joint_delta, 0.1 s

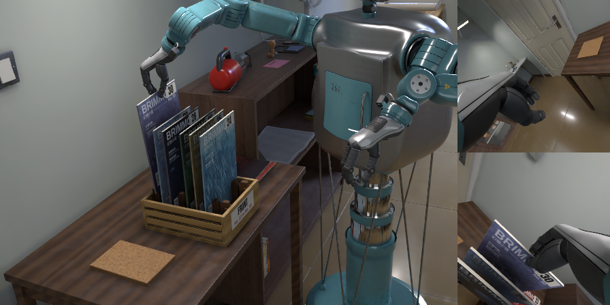R joints 119 18 -110 62 78 -94 90, 627 -227 391, -5 -4 -100, 62 -79 0, 0, tips 15 40 123, 20 54 124, 4 54 125. L joints 134 95 -123 131 61 -60 44, 437 382 313, 17 0 -99, -99 0 -17, 25, tips 15 -27 124, 22 -67 125, 4 -67 125. Torso joints 349. Base. Camera 1153 1123 842, -44 -80 -41, -86 51 -6

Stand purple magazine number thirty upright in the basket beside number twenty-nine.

R495498500499498500506500t499514494i499492497m500493497 L500500500500500501499499t500499500i500500500m500500500 B500500500
